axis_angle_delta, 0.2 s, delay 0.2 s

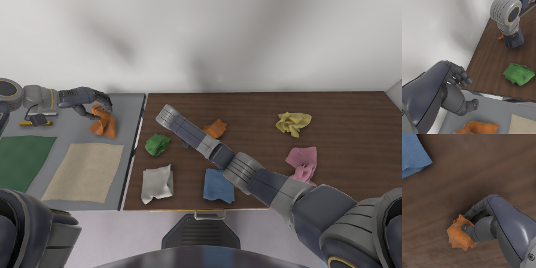R 494 -20 836, 36 -83 -43, -18 39 -90, 1, tips 17 41 123, 23 58 127, 3 56 126, -13 49 122, -27 50 109. L 496 364 1000, 15 -19 -97, -61 76 -24, 36, tips 15 -21 124, 21 -72 125, 4 -72 125, -12 -72 122, -28 -74 109. Base. Head 0 57. Camera 103 2 1471, 54 0 -84, 0 -100 0

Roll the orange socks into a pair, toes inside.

right position: -0.2 0.3 -0.2; rotation: 0.90 0.43 0.02 1.4; gripper: 0.0; thumb: 0.3 3.5 -2.0; index: -0.4 -2.6 -1.2; middle: 0.2 -1.3 -0.6; ring: 0.0 0.0 0.0; little: 0.0 0.0 0.0
left position: 0.0 0.0 0.0; gripper: 3.6; thumb: 0.0 0.0 0.0; index: 0.1 0.1 -0.1; middle: 0.0 0.1 -0.1; ring: 0.0 0.0 0.0; little: 0.0 0.0 0.0
